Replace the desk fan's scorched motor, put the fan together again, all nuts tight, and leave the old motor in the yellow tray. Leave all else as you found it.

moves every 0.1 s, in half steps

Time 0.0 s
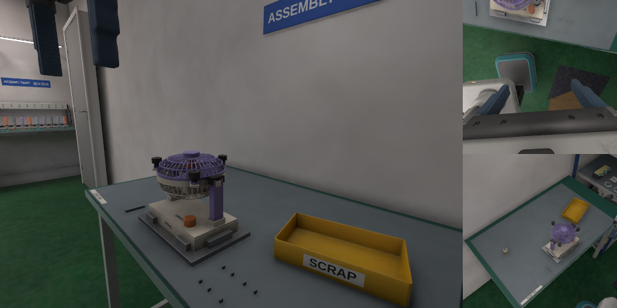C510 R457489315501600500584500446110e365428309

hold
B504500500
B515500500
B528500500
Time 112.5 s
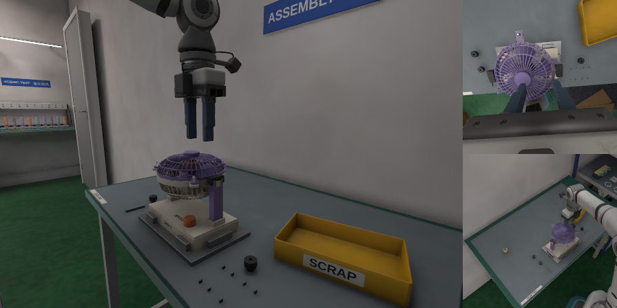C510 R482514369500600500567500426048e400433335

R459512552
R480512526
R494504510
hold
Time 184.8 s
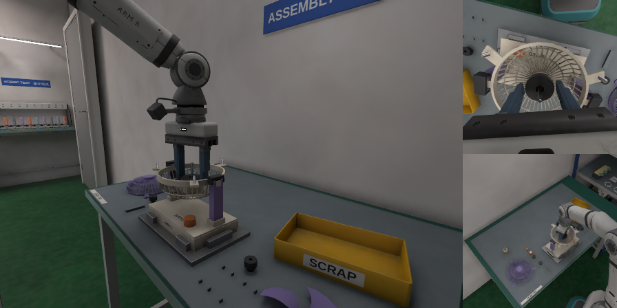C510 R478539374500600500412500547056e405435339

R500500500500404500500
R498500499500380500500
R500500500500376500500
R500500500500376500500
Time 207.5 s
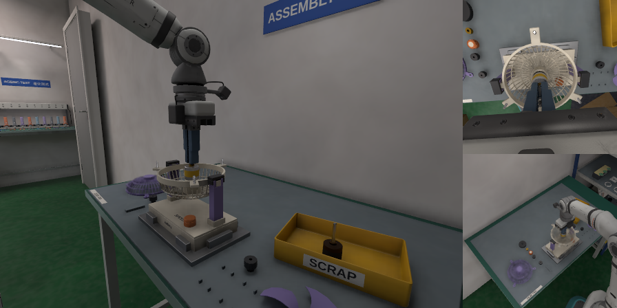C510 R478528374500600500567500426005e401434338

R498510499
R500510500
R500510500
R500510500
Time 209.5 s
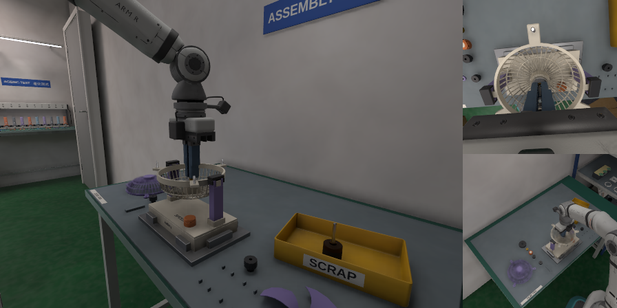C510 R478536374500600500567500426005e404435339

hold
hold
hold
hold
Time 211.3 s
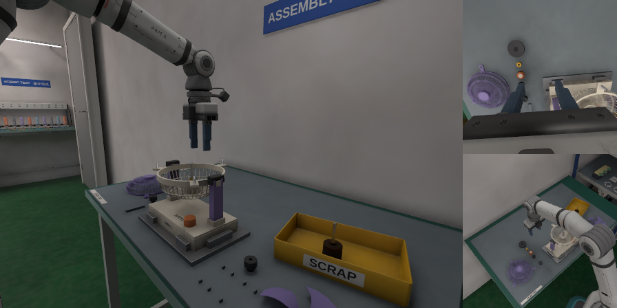C510 R478529419500600500567500426057e411443358

R497578616
R498602592
R500616567
R501604535
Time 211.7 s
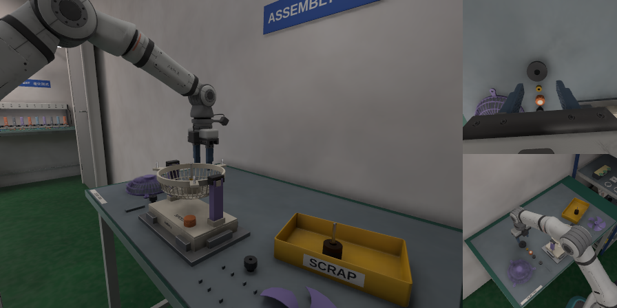C510 R478550437500600499567500426057e418456373

R500578515
R501542503
hold
R501502498
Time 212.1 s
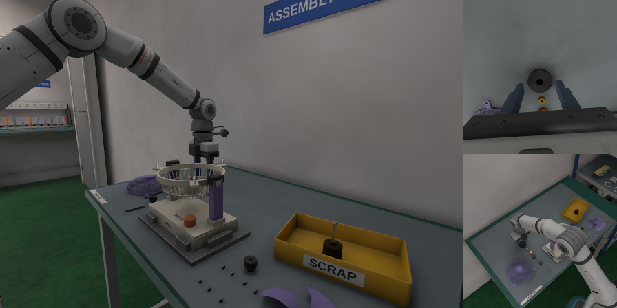C510 R478558438500600500567500426057e421460377

hold
R501502498
R500512500
R500524500
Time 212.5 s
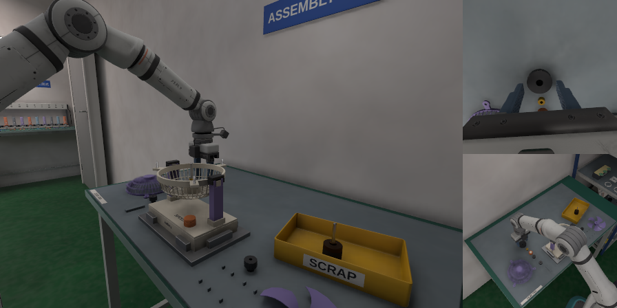C510 R478559438500600500567500426057e421460377

R500532500
R500530500
R500520500
R500512500500500500484
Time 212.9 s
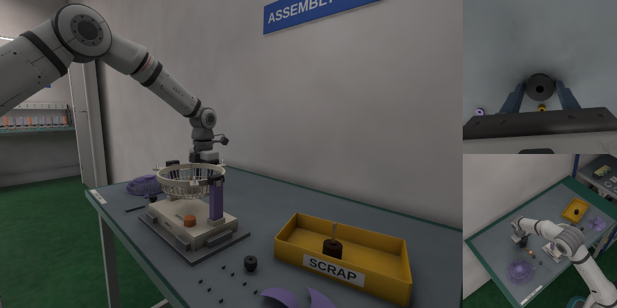C510 R478565438500600500567500426057e422462378

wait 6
R500500500500500500490
hold
hold
hold
hold
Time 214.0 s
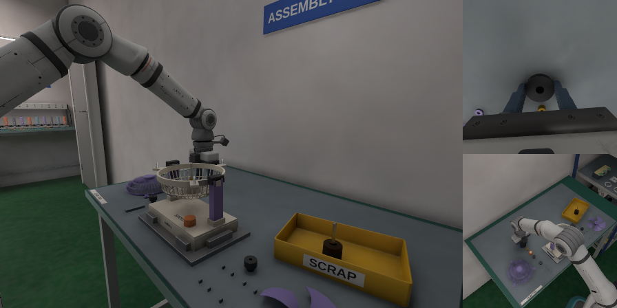C510 R478565438500600500567500426049e422463379

R500476500
R500448500500496500500
R501420498500480500500
R501404498500462500500
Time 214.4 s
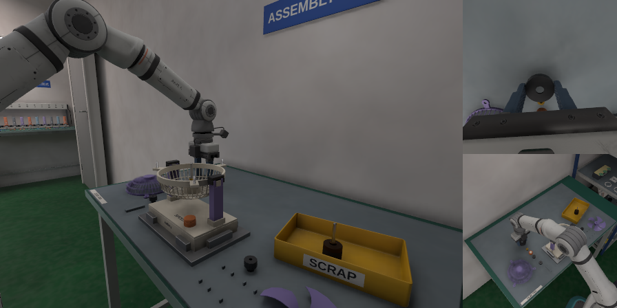C510 R478556438500600500571500430049e420459376

R502384496500446500500
R501370492500436500500
R500364485500432500500
R500364478499432502500
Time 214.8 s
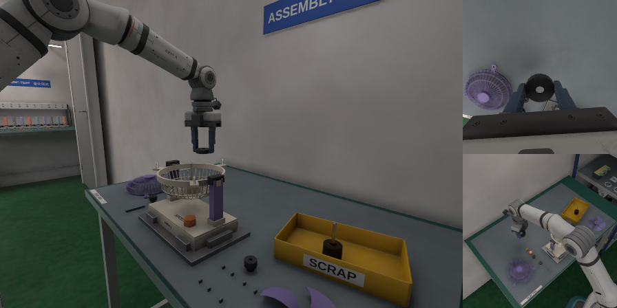C510 R478530436500600500594500467049e415452370

R502366470499432502500
R501370461500432500500
R501376446500432500500
R502382432500432500500
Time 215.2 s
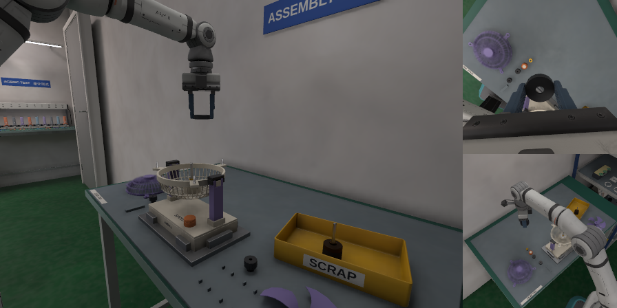C510 R478503428500600500599500515049e412446363

R503396415499432502500
R501414399499432502500
R500440381500432500500
R502466371500432500500
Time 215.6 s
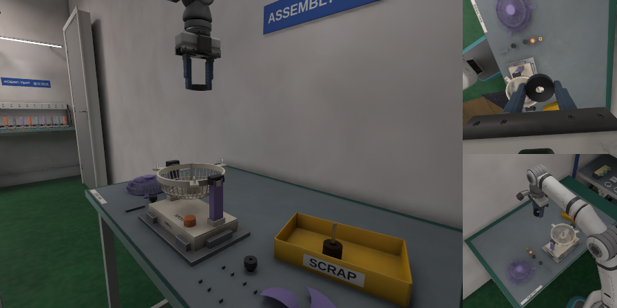C510 R478484407500600501580500560049e406438351

R501500368498432499500
R502532375498432499500
R500572396500430500500
R500602422499430502500
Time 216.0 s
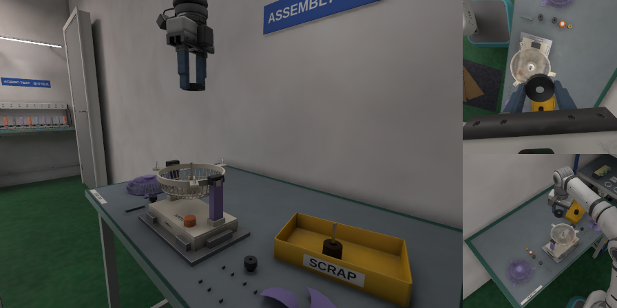C510 R478490381500600501541499591049e397432338

R499622450498432499500
R500630470498434499500
R498632484500444500500
R500630494500460500500
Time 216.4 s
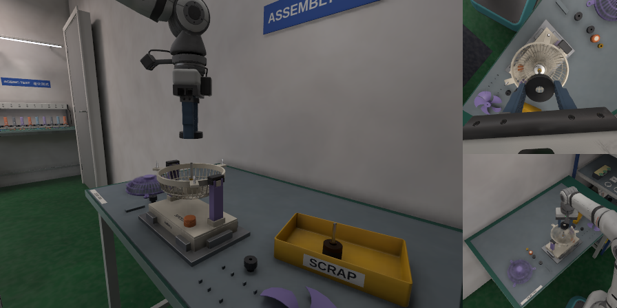C510 R478517374500600500496500600049e399433336

R501606498500480500500
R498576499
R500538500
R500512500501500498500
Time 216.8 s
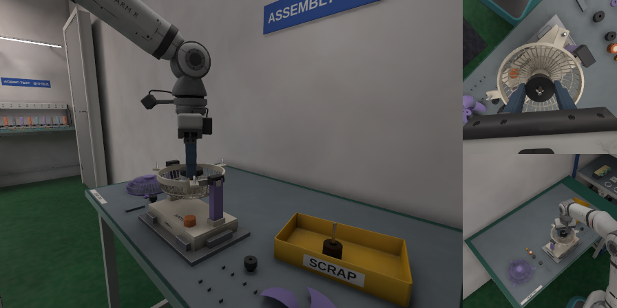C510 R478534374500600500487500599049e404435339

hold
hold
hold
R499500502
R499502502
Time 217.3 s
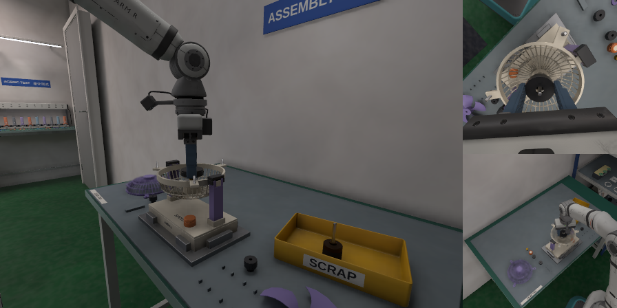C510 R479534374500600500487500599049e404435339

R499506502
R500510500
R498512499
R500510500
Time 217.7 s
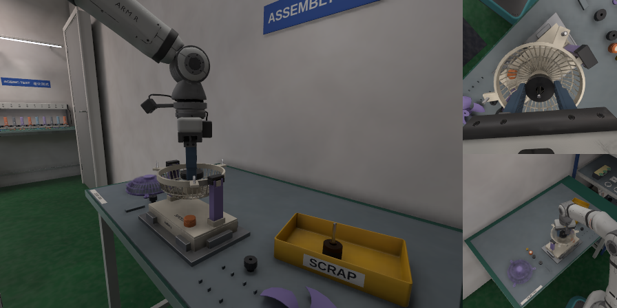C510 R478536374500600500487500599049e404435339

R500510500
R500510500
R501510498
R500508500
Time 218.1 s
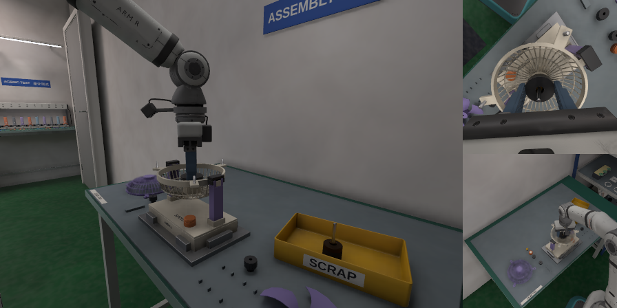C510 R478538374500600500487500599049e405435340

R500506500
hold
hold
R500502500499548502500
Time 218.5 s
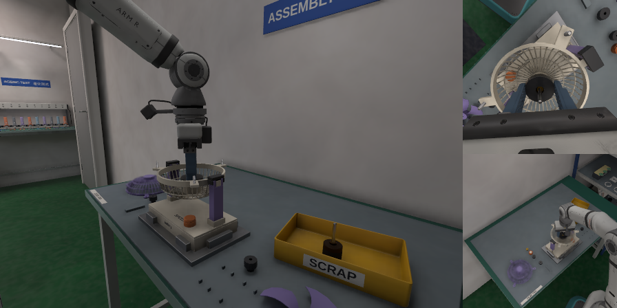C510 R478539374500600500487500599049e405435339

R500500500499598502500
R500500500498622499500
R500500500498624499500
R500500500500622500500
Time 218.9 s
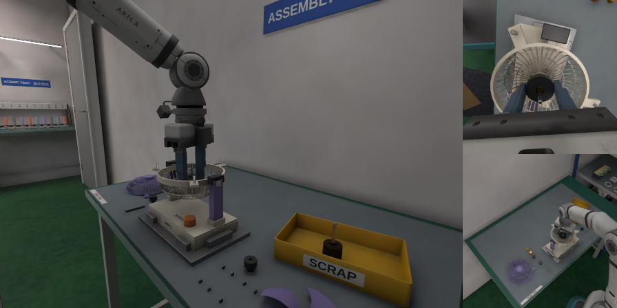C510 R478539374500600500561499579049e405435339

R500500500498622499500
R500500500497622501500
R500500500500622500500
R500500500500622500500
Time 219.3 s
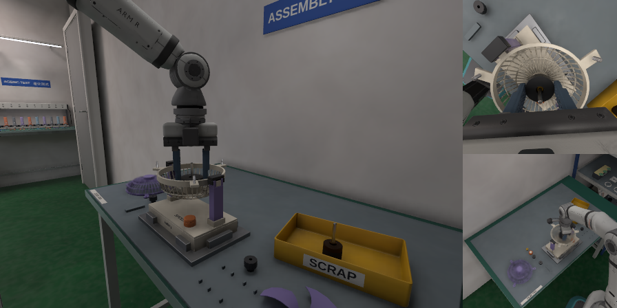C510 R478539374500600500600500504049e405435339

R500500500499622502500
R500500500500622500500
R500500500498624499500
R500500500500624500500
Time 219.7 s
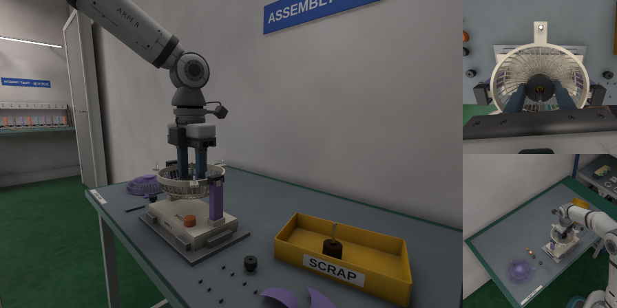C510 R478539374500600500566500425049e405435340

R500500500500622500500
R500500500498622499500
R499500502498622499500
R499500502498622499500
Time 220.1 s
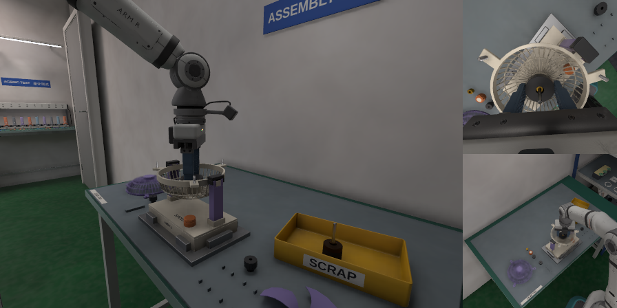C510 R478539374500600500484500401049e406435340

R500502500498622499500
R500502500498624499500
R499500502498624499500
R499500502498622499500
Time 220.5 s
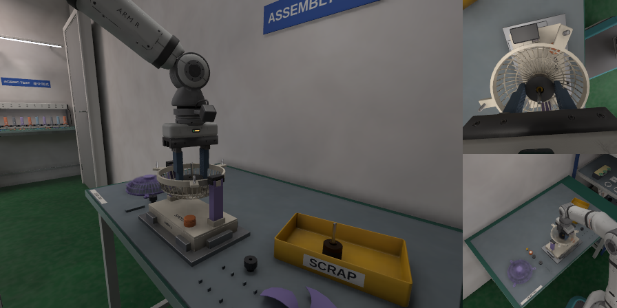C510 R478539374500600500413500451049e405435340

R499502502498622499500
R499502502500622500500
R499500502500622500500
R499500502500622500500
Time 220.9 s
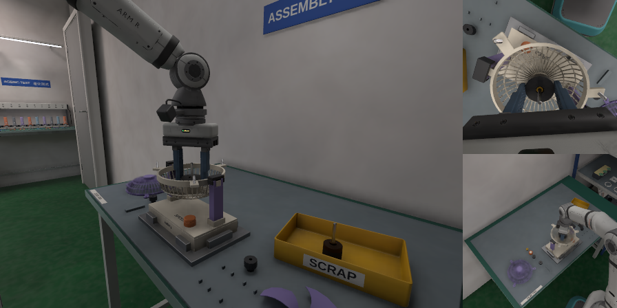C510 R478539374500600500407500536049e406435340

R499500502500608500510
R500500500500526500507
R500500500500434500500
R500500500500384500500
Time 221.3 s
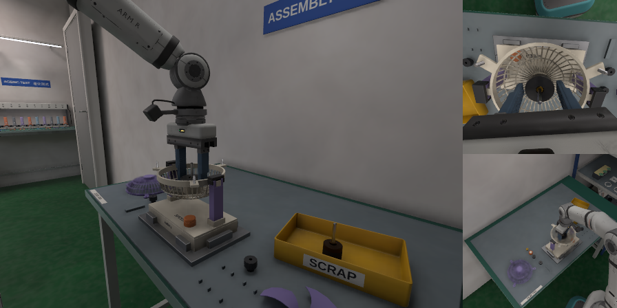C510 R478539374500600500416500555056e406435340

R500500500500376500500
R500500500500376500500
R500500500499376502500
R500500500499376502500
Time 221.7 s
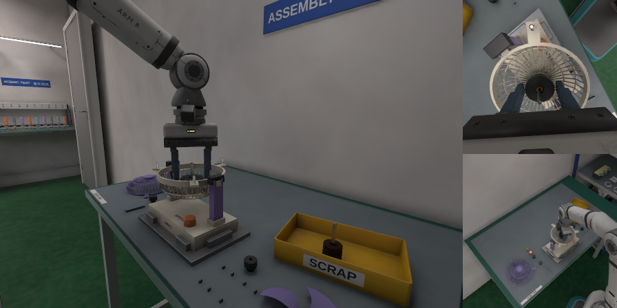C510 R478539374500600500405500468056e406436340

R500500500502376501500
R500498500502376501500
R500498500500376500500
R500500500500376500500
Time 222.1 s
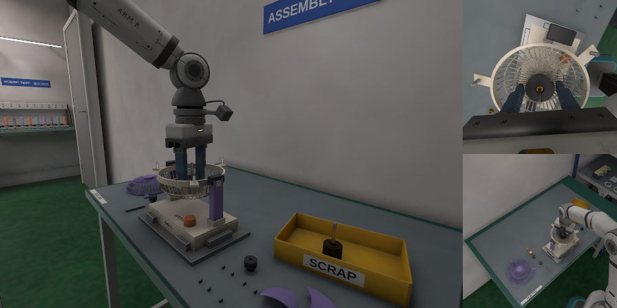C510 R478539374500600500465500406056e405435340

R500500500499376502500
R500500500499376502500
R500500500500374500500
R498500499502376501500
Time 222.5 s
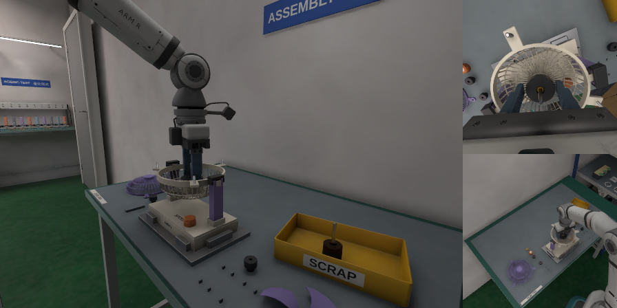C510 R478539374500600500552500415056e406436340

R498498499502376501500
R500500500500376500500
R500500500500376500500
R500500500500376500500
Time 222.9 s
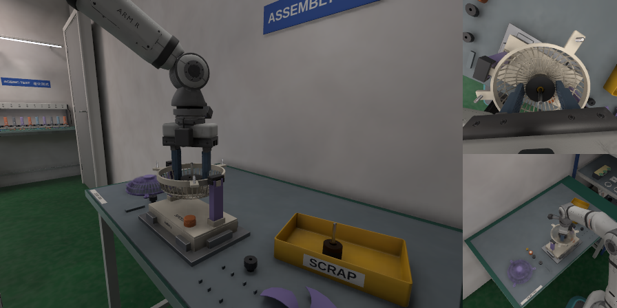C510 R478539374500600500599500488056e405435340

R500500500500376500500
R500500500500376500500
R500500500500376500500
R500500500500376500500
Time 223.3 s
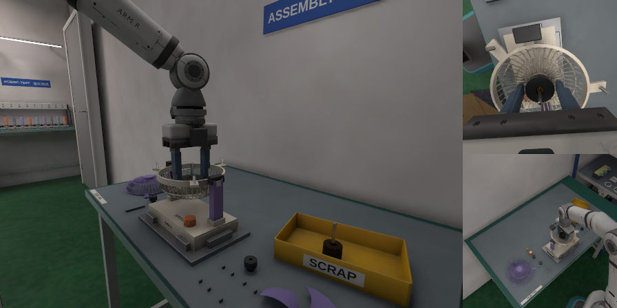C510 R478539374500600500572500570056e405435340

R500500500500392500485
R500498500500474500500
R501500498500566500500
R500500500500614500500
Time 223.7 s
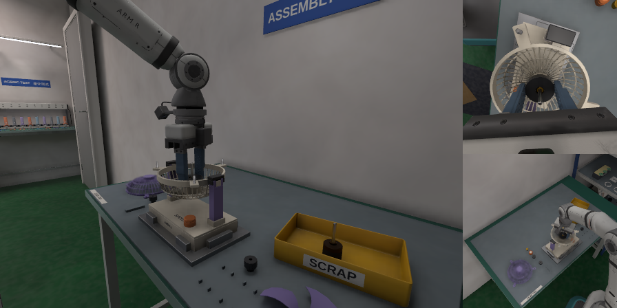C510 R478539374500600500555500584049e405435340

R500500500500624500500
R500500500500626500500
R500500500500626500500
R500500500500624500500
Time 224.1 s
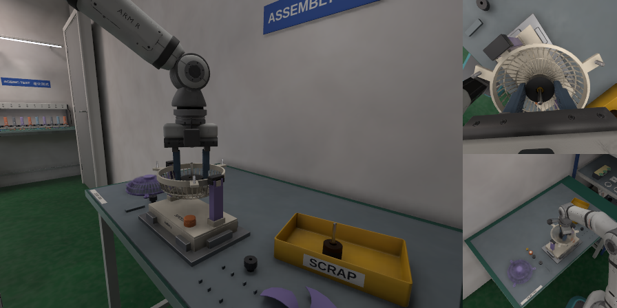C510 R478539374500600500600500509049e406436340

R500500500498624499500
R498500499498624499500
R498500499498624499500
R498500499498624499500
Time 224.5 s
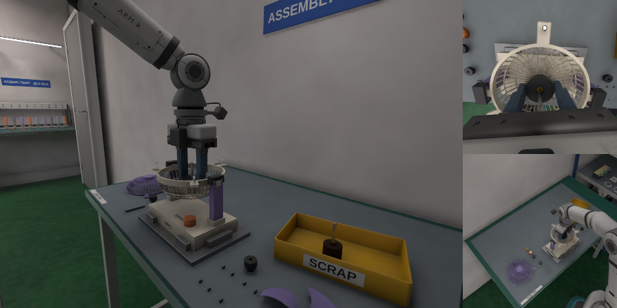C510 R479540374500600500569500428049e406436340

R498500499498624499500
R498500499498624499500
R498500499498624499500
R497500501498624499500
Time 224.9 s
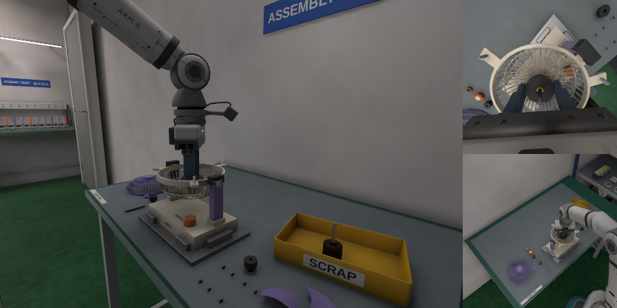C510 R479540374500600501487501401049e406436340

R497500501498626499500
R497500501497626501500
R497500501497624501500
R497500501499624502500
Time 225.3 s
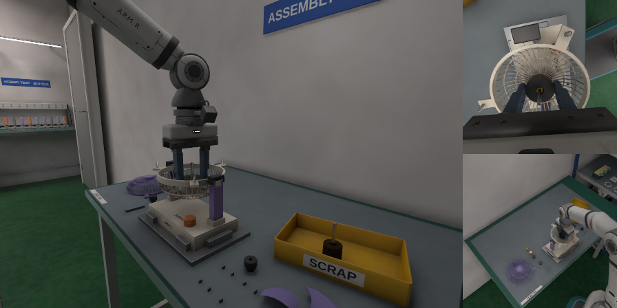C510 R479540374501600500414501449049e406435340

R497500501499624502500
R499500502500624500500
R499500502500624500500
R499500502499624502500
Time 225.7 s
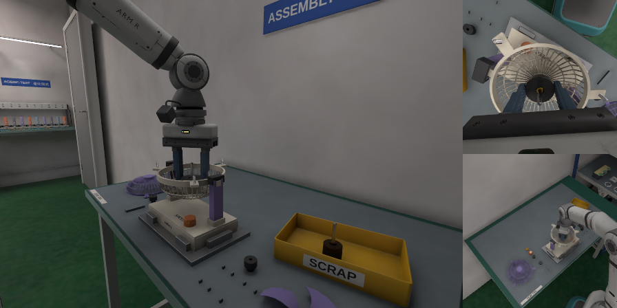C510 R478540374501600500406501535049e406435340

R499500502500616500500
R499500502500574500500
R501498503500530500500
hold
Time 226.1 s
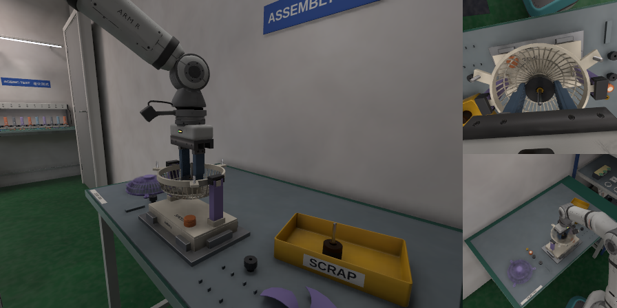C510 R478540374500600500439500580049e406436340

hold
R499500502500448500510
R500500500502398501507
R499500502502376501500
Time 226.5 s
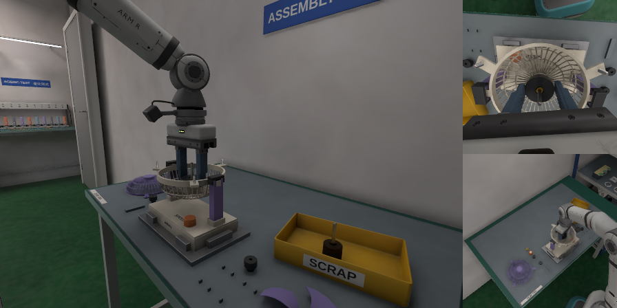C510 R478540374500600500416500555056e406436340

R500498500500376500500
R500498500500376500500
R500500500500376500500
R500500500499376502500
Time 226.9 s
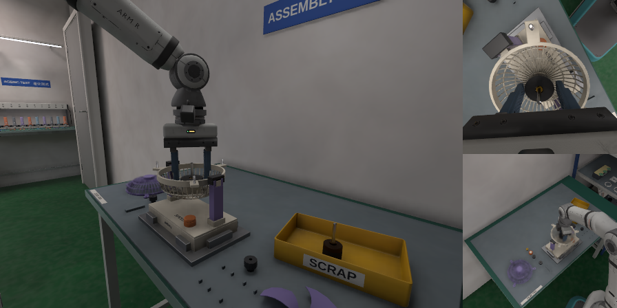C510 R478540374500600500405500469056e405435340

R500500500499376502500
R500500500502376501500
R501500498502376501500
R501498498500376500500
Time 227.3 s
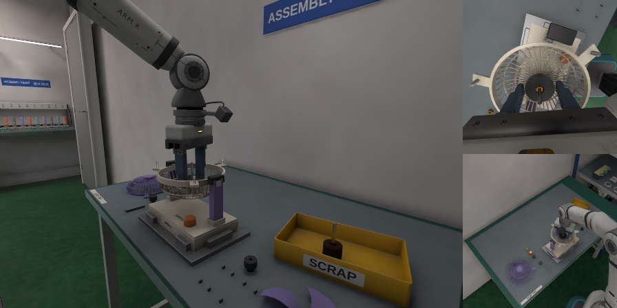C510 R478540374500600500465500406056e406436340

R500500500500376500500
R499500502499376502500
R500500500499376502500
R500500500500374500500
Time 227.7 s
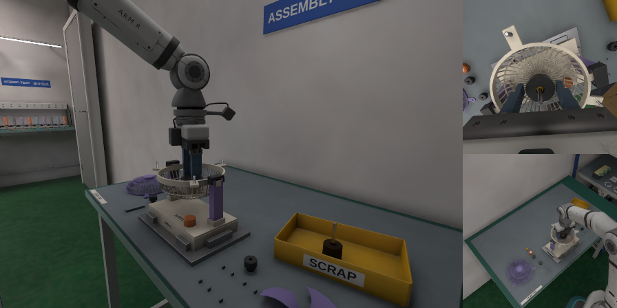C510 R478540374500600500552500415056e406436340

R500498500502374501500
R500498500502376501500
R500500500500376500500
R500500500500376500500
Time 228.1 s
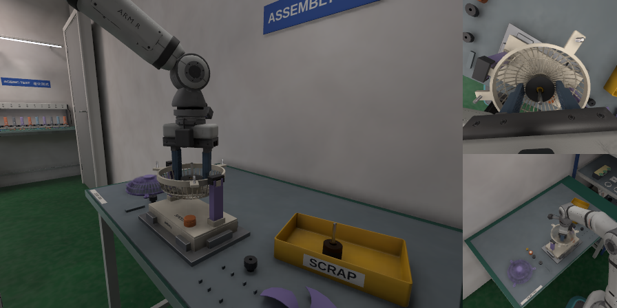C510 R478540374500600500599500488056e406436340

R500500500500376500500
R501500498500376500500
R500500500500376500500
R500498500500376500500
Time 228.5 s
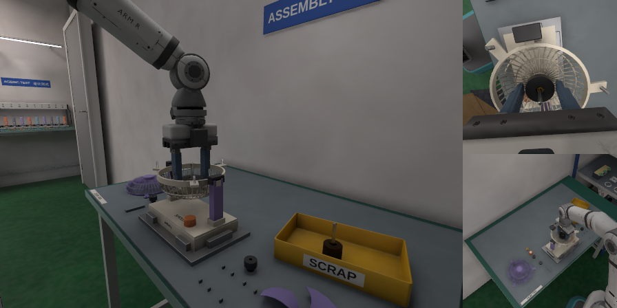C510 R478540374500600500571500570056e406436340

R500500500500392500485
R500500500500476500500
R500500500500566500500
R500500500500614500500
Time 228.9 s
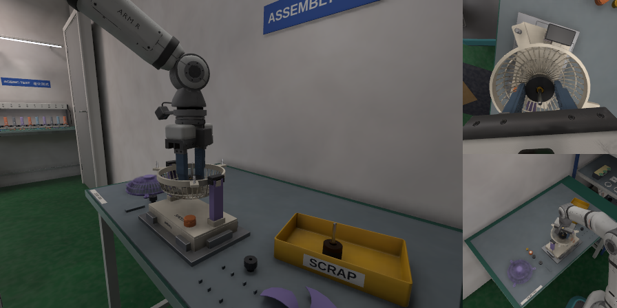C510 R478540374500600500555500584049e406436340

R500500500500624500500
R500500500500624500500
R500500500500624500500
R500500500500626500500
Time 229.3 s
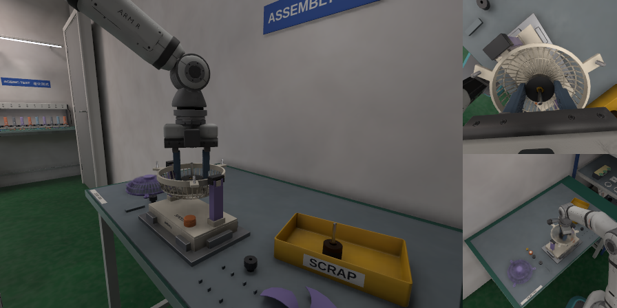C510 R478540374500600500600500510049e406436340

R500500500498626499500
R500500500498624499500
R498500499498624499500
R498500499498624499500
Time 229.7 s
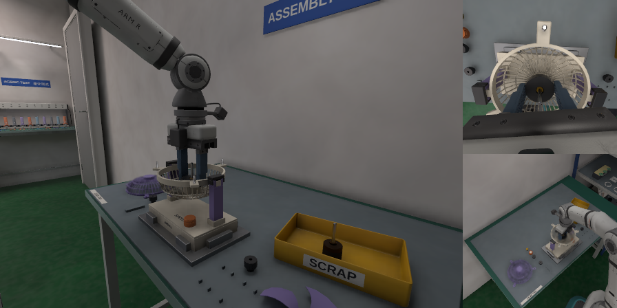C510 R478540374500600500569500428049e406436340

R498500499498624499500
R498500499498624499500
R498500499498624499500
R498500499498624499500
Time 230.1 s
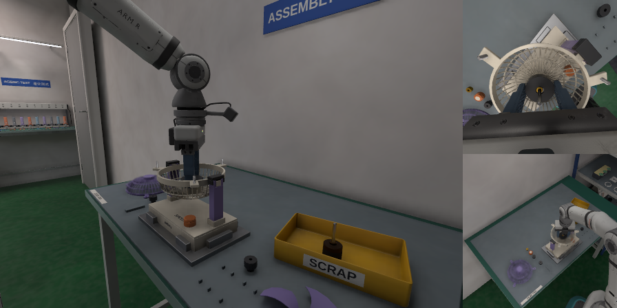C510 R479540374500600501487501401049e406436340

R498500499498624499500
R497500501497624501500
R497500501497624501500
R497500501497624501500
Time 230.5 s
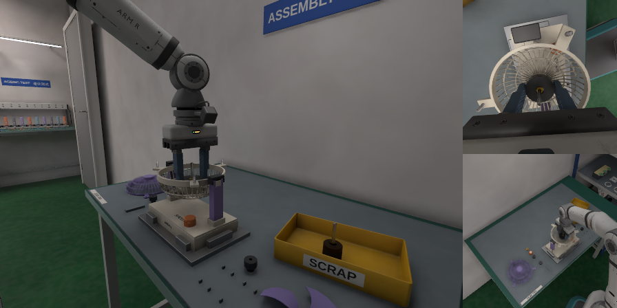C510 R478540374501600501414501448049e406435340

R499500502497626501500
R499500502499626502500
R499500502499624502500
R499500502500624500500
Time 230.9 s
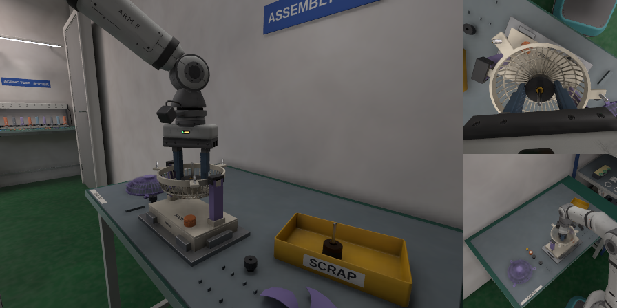C510 R478540374500600500406500535049e406436340

R499500502500608500510
R499500502500526500507
R500500500501436503500
R500500500501388503500
